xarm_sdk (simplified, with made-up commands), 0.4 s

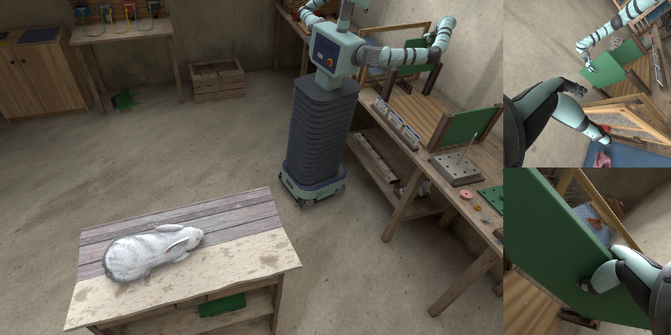R 546 -168 358, -1 -5 -100, 21 98 -6, 6, tips 12 27 104, 18 46 105, 3 47 104. L 358 257 464, 17 -30 -94, -47 82 -34, 81, tips 13 10 103, 18 -89 104, 3 -89 105. Base. Camera -1283 -1410 1241, 32 63 -71, 89 -45 0
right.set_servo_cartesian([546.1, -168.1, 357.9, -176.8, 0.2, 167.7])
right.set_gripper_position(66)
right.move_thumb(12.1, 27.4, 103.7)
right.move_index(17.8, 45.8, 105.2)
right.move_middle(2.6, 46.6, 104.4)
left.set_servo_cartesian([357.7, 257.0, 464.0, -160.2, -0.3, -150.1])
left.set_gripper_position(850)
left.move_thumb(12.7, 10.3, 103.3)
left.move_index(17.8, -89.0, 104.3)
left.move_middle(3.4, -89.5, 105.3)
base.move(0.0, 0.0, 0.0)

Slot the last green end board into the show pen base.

right.set_servo_cartesian([546.1, -168.4, 264.3, -176.9, 0.1, 167.7])
right.set_gripper_position(0)
right.move_thumb(14.5, 54.9, 90.9)
right.move_index(16.1, 25.8, 94.3)
right.move_middle(3.6, 37.4, 99.8)
left.set_servo_cartesian([357.8, 256.4, 464.2, -160.2, -0.2, -150.1])
base.move(0.0, 0.1, 0.0)
